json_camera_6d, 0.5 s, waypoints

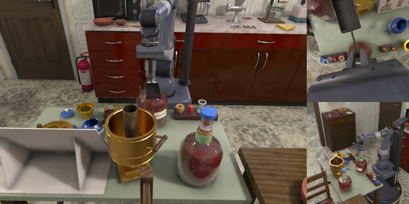R -13 -117 884, 1 95 32, -100 4 -9, 15. Base. Camera 672, 1 -83 -56
{"arm": {"position": [-0.013, -0.117, 0.884], "rotation": [0.097, 0.320, -0.942, -0.995, 0.036, -0.090], "gripper": 0.015}, "base": [0.000, 0.000, 0.000]}

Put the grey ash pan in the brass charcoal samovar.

{"arm": {"position": [-0.105, -0.121, 0.932], "rotation": [0.237, 0.298, -0.925, -0.971, 0.108, -0.213], "gripper": 0.000}, "base": [0.000, 0.000, -0.001]}
